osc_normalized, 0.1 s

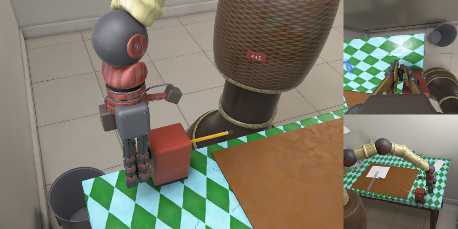R 758 -114 85, 12 12 -99, -71 -69 -17, 12. Camera 1086 82 622, -66 -26 -70, -40 91 4

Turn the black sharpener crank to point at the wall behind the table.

[-0.001, -0.004, -0.023, 0.000, 0.000, 0.000, 1.00]
